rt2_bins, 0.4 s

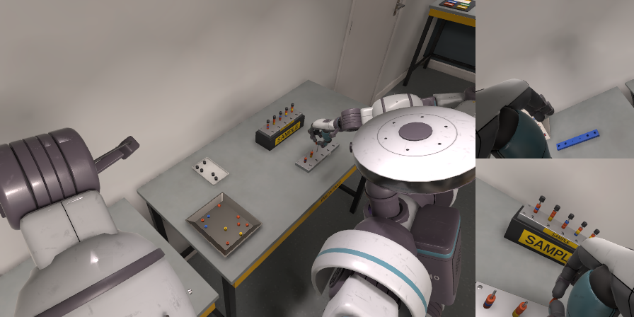R 463 -568 82, 9 -3 -100, 92 -37 9, 0, tips 24 45 133, 27 70 136, 9 55 81. L 501 515 675, 0 0 -100, -100 0 0, 119, tips 21 14 152, 30 -130 154, 6 -130 154. Base. Camera 100 610 1130, 41 -59 -70, -83 -56 -2

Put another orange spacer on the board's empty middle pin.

0 125 122 126 127 128 127 255 128 128 128 127 129 129 128 128 129 128 128 128 128 128 128 0 128 128 128 128 128 128 128 128 128 128 128 128
